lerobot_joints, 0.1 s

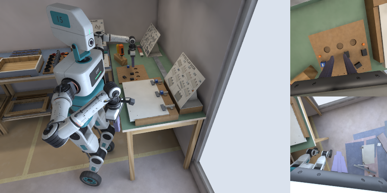R joints 96 68 -67 112 103 -115 47, 379 -340 279, 0 0 -100, 0 -100 0, 0. L joints 85 115 -95 96 -89 81 -3, 211 647 85, 0 -1 -100, 28 -96 0, 39. Torso joints 378. Base. Camera 636 -933 1028, -14 76 -64, 98 19 1
{"right_j1.pos": 96.0, "right_j2.pos": 68.4, "right_j3.pos": -67.2, "right_j4.pos": 111.7, "right_j5.pos": 103.3, "right_j6.pos": -115.3, "right_j7.pos": 46.7, "right_grip.pos": 0, "left_j1.pos": 85.0, "left_j2.pos": 114.7, "left_j3.pos": -94.6, "left_j4.pos": 95.5, "left_j5.pos": -88.5, "left_j6.pos": 80.9, "left_j7.pos": -3.4, "left_grip.pos": 30, "t1.pos": 377.6, "forward.pos": 0.0, "left.pos": 0.0, "turn_left.pos": 0.0}

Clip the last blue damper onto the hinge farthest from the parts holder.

{"right_j1.pos": 96.1, "right_j2.pos": 68.3, "right_j3.pos": -67.1, "right_j4.pos": 111.6, "right_j5.pos": 103.4, "right_j6.pos": -115.5, "right_j7.pos": 46.8, "right_grip.pos": 0, "left_j1.pos": 85.8, "left_j2.pos": 117.2, "left_j3.pos": -96.1, "left_j4.pos": 89.1, "left_j5.pos": -88.0, "left_j6.pos": 80.3, "left_j7.pos": -13.0, "left_grip.pos": 30, "t1.pos": 376.7, "forward.pos": -0.1, "left.pos": 0.0, "turn_left.pos": 0.0}
